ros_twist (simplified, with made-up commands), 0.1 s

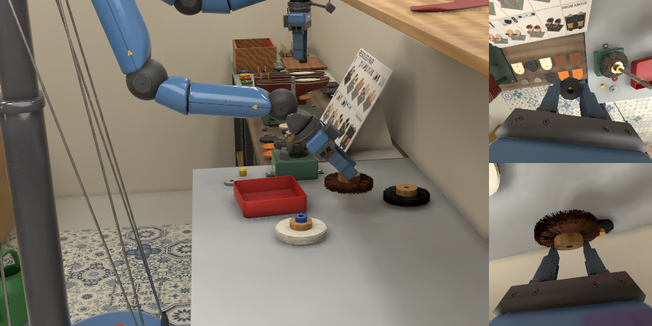R 617 -420 121, 66 -25 -71, 36 93 0, 47. L 680 76 312, 0 0 -100, -54 -84 0, 38. Base. Camera -56 -1913 682, 25 91 -32, 96 -28 -4

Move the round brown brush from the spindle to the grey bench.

right_twist: {linear: {x: 0.004, y: -0.080, z: -0.183}, angular: {x: 0.00, y: 0.00, z: -0.09}}
right_gripper: {position: 0.037}
left_twist: {linear: {x: 0.000, y: 0.000, z: 0.000}, angular: {x: 0.00, y: 0.00, z: 0.00}}
left_gripper: {position: 0.028}
cmd_vel: {linear: {x: 0.000, y: 0.000}, angular: {z: 0.00}}
